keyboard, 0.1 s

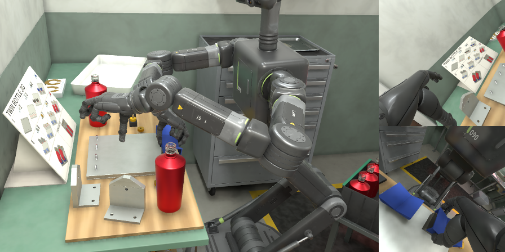R -36 672 1167, -11 99 -2, 96 11 24, 52, tips 15 12 125, 24 79 126, 6 79 126, -10 43 56, -22 42 51. L -204 474 892, -40 91 14, 86 42 -30, 96, tips 16 12 123, 24 -105 124, 6 -106 125, -10 -40 66, -21 -39 60. Base. Camera 762, 2 46 89, 100 -5 0

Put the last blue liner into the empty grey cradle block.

R> a1 l1 x15
